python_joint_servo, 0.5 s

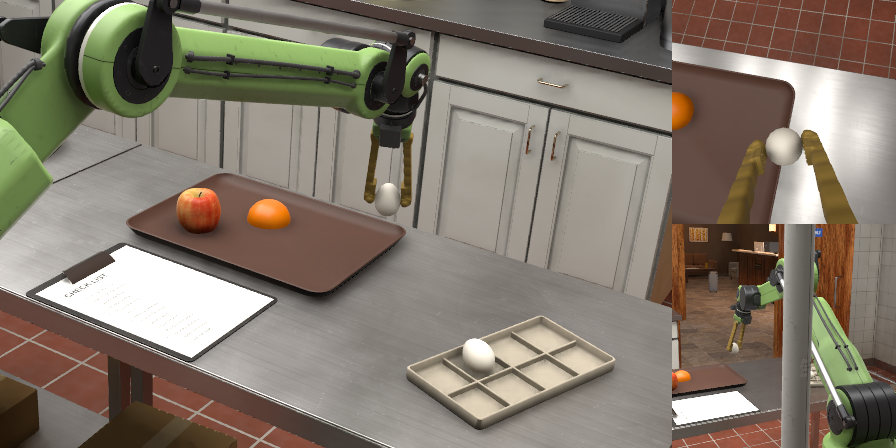R joints 8 58 105 10 73 -32, 1086 -101 130, 29 12 -95, 39 -92 0, 41. Torso joints 312. Camera -419 -840 867, 79 44 -43, 51 -86 7
arm.servo_j([0.136, 1.013, 1.824, 0.167, 1.279, -0.564])
arm.gripper.move(0.041)
torso.move(0.312)

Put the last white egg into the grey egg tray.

arm.servo_j([0.258, 0.936, 1.881, 0.201, 1.305, -0.690])
arm.gripper.move(0.037)
